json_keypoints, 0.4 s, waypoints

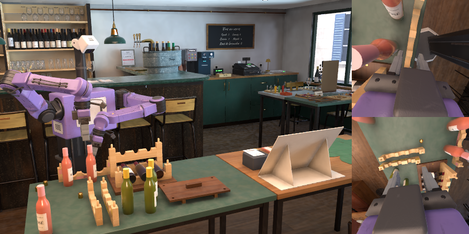R 501 -259 1122, 0 0 -100, -91 40 0, 61. L 230 -82 918, -14 -31 -94, -91 40 0, 40. Base. Camera 1741 -942 1507, -69 69 -22, 71 70 -2
{"right": {"points": [500.6, -259.0, 1242.4, 537.8, -275.4, 1122.5, 464.1, -242.8, 1122.3]}, "left": {"points": [246.6, -44.3, 1030.2, 202.8, -70.0, 917.4, 257.5, -94.2, 917.6]}, "base": [0.0, 0.0, 0.000]}

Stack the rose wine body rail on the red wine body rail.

{"right": {"points": [500.4, -259.1, 1242.7, 537.6, -275.6, 1122.8, 463.9, -243.0, 1122.5]}, "left": {"points": [245.8, -42.8, 937.9, 201.9, -68.4, 825.1, 256.8, -92.6, 825.2]}}
